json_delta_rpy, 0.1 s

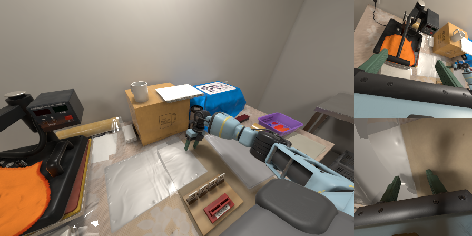R 587 -352 27, -2 30 -95, 5 -95 -30, 60. L 367 398 580, 75 -17 -64, -2 -97 24, 110. Base. Head -29 34. Camera 190 -42 574, 73 -40 -56, -48 -88 0

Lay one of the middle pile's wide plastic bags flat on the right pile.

{"right": {"position": {"x": 0.0, "y": 5.2, "z": 1.4}, "rotation": {"roll": 2.0, "pitch": 0.0, "yaw": 0.0}}}
